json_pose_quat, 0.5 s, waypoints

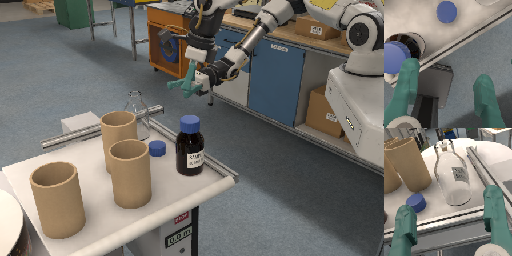R 585 -160 1114, 74 66 -14, 67 -74 0, 72. L 534 6 1206, 26 0 -97, -2 -100 0, 58. Camera 431 834 1516, 10 -88 -47, -99 -12 0
{"right": {"position": [0.585, -0.160, 1.114], "rotation": [0.237, -0.705, -0.270, -0.612], "gripper": 0.072}, "left": {"position": [0.534, 0.006, 1.206], "rotation": [0.001, -0.991, 0.009, -0.130], "gripper": 0.058}}

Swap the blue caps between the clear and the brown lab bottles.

{"done": true}
